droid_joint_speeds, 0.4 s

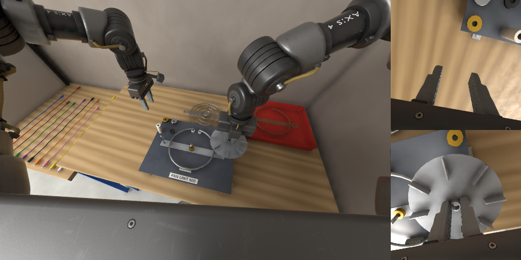R joints 118 14 -111 132 -62 12 36, 377 -110 163, 0 -1 -100, -18 -98 1, 15. L joints 114 27 -120 98 -69 19 58, 551 240 163, 0 0 -100, -98 18 0, 41. Torso joints 748. Base. Head 3 55. Camera 122 4 583, 57 3 -82, 5 -100 0

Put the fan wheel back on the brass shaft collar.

[-0.03, -0.58, 0.14, -0.47, 0.02, 0.14, 0.18, 0.92, 0.01, 0.00, 0.00, 0.00, 0.00, 0.00, 0.01, 0.63, -0.002, 0.000, 0.000, 0.000, 0.00, 0.00]
